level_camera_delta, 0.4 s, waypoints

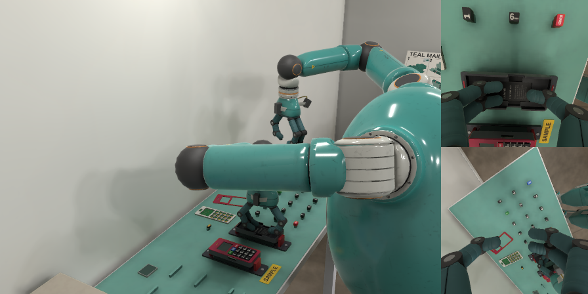R 190 559 1355, -1 100 -1, 52 0 -86, 40, tips 0 -29 129, 12 28 130, -12 28 130. L 100 727 1121, 1 100 0, 86 -1 -51, 35, tips 0 27 129, 12 -25 130, -12 -25 130. Base. Camera 1555, -1 39 92, 100 2 0

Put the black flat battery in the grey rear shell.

R511499506500500500501t500500500i500500500m500500500 L499499500500500502507t500502502i500495503m500495503
